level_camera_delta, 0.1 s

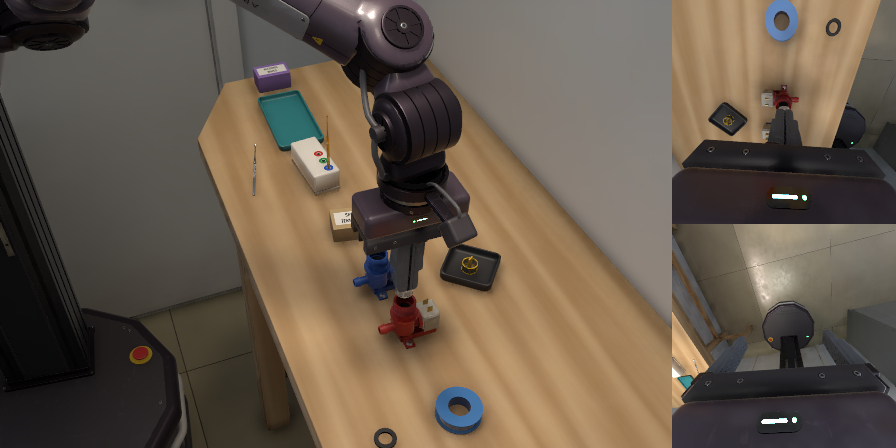R -504 427 519, 0 100 0, -97 0 -23, 110. L 64 613 574, -1 100 0, -95 -1 -33, 1. Camera 709, -1 68 73, 100 2 0

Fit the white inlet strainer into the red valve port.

R498500500500500500500 L501506499500499499499
